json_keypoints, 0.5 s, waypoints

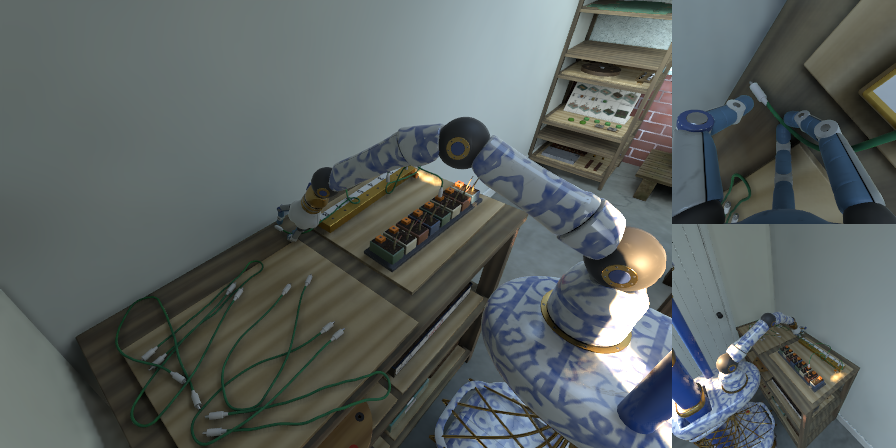R 765 182 858, 52 10 -85, -83 -16 -53, 29, tips 0 -47 147, 6 5 147, -11 5 148. Base. Camera 96 661 1537, 55 -55 -63, -72 -69 -3
{"arm": {"points": [702.7, 169.0, 959.8, 785.6, 185.4, 871.1, 745.0, 177.6, 845.1], "thumb": [0.0, -47.0, 147.0], "index": [6.4, 5.0, 147.5], "middle": [-10.8, 5.2, 147.8]}, "base": [0.0, 0.0, 0.000]}

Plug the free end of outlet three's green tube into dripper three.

{"arm": {"points": [702.3, 167.5, 957.0, 786.5, 184.1, 869.2, 743.6, 175.7, 841.7], "index": [6.2, 3.4, 146.4], "middle": [8.8, 12.6, 141.6]}, "base": [0.0, -0.3, -0.001]}
